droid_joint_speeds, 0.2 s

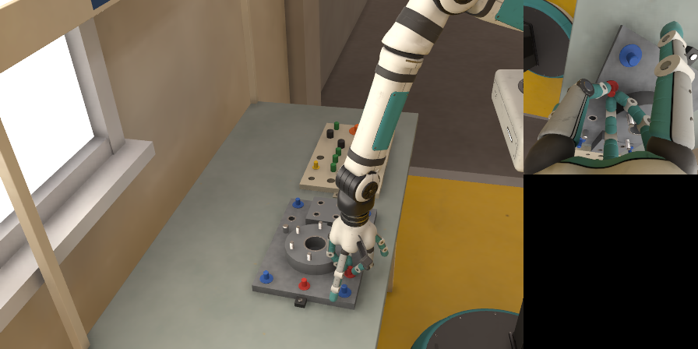R joints -32 54 107 -12 19 79, 480 239 44, 5 -5 -100, 81 -58 7, 12, tips 0 -13 146, 98 -32 141, 8 12 146, -8 12 146, -89 -29 145. Torso joints 874. Base. Camera 438 1168 942, 20 -80 -56, -98 -19 -8

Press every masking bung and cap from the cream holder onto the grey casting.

[0.07, -0.30, 0.20, 0.06, 0.09, -0.20, 0.89, 0.000, -0.035, -0.002, 0.014, -0.005, -0.011, 0.016, 0.017, 0.001, -0.015, 0.015, 0.000, -0.025, -0.010, -0.014, 0.000, 0.000, 0.000, 0.00]
